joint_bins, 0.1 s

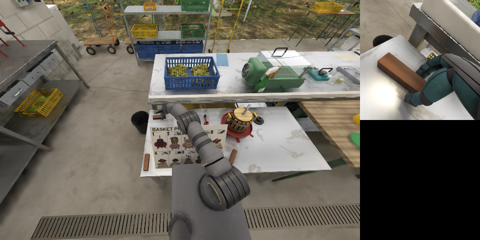R joints -24 79 0 51 5 19 19, 613 277 21, -16 21 -97, 98 11 -13, 44, tips 13 11 104, 18 67 106, 4 68 105. Torso joints 585. Base. Camera 13 157 807, 58 -2 -82, -4 -100 0

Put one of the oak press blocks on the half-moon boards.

128 128 128 128 128 128 128 127 128 131 128 128 125 128 128 125 128 128 128 128 128
